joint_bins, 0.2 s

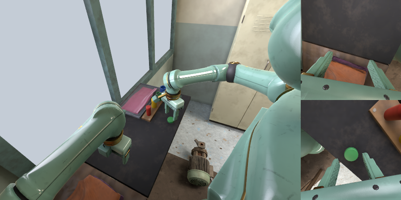R joints 80 38 -76 108 112 -116 25, 481 -158 838, 0 0 -100, 99 -17 0, 53. L joints 93 45 -81 123 116 -119 47, 458 182 907, 16 5 -99, -92 -35 -17, 80. Torso joints 244. Base. Camera 168 254 1377, 57 -50 -65, -69 -73 -4

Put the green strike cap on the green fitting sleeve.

121 127 128 125 118 133 123 122 128 128 128 128 128 128 128 186 128 128 128 128
